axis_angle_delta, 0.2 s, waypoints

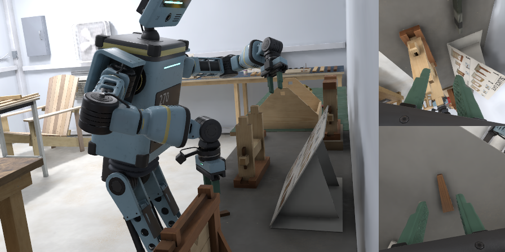R 367 -395 70, 0 1 -100, -65 76 1, 43. L 477 241 293, 12 -61 -78, 83 -37 42, 36. Base. Camera 739 -1561 561, -33 92 -22, 94 32 -9

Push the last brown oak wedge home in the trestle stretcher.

right position: -0.1 0.2 -1.7; rotation: -1.00 -0.06 -0.03 0.5
left position: 0.0 0.0 0.0
base: 0.0 0.0 0.0
